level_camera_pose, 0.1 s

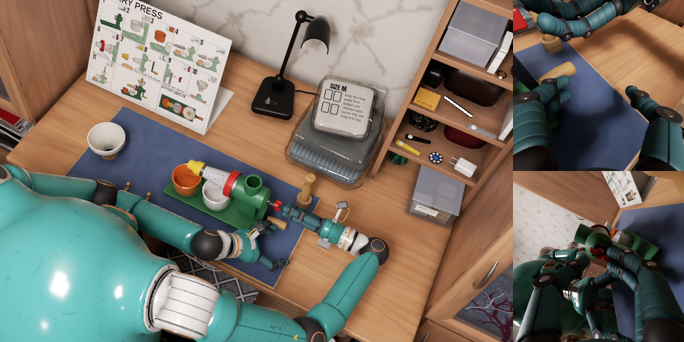R 190 1306 724, -89 0 45, 21 88 42, 24, tips 0 -21 145, 12 20 147, -12 20 146. L 170 1395 668, 76 57 30, 37 0 -93, 80, tips 0 49 145, 12 -48 147, -12 -48 147. Base. Camera 1442, 7 84 54, 100 -8 0
R548826431411500545521588542024t500500500i500500500m500500500 L542849417576557530537500407080t500500500i500500500m500500500 B500500500

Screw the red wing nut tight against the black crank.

R548826431411500545538553576024t500501500i500500499 Lt500501500
